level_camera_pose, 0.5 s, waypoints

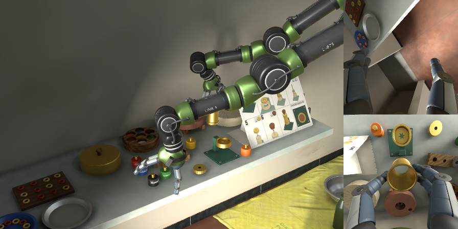R 161 852 1738, 4 98 -19, -84 -7 -55, 44, tips 0 -30 145, 12 31 147, -12 32 147. L -80 821 1141, -46 88 11, 86 48 -20, 126, tips 0 75 145, 12 -74 147, -12 -74 147. Base. Camera 1061, -2 45 89, 100 4 0
R540713684504598481416493445044t500500500i500500500m500500500 L480705535454588511586548480126t500500500i500500500m500500500 B500500500

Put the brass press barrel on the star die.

R546708669522597499495500400030t500526490i500477493m500476494
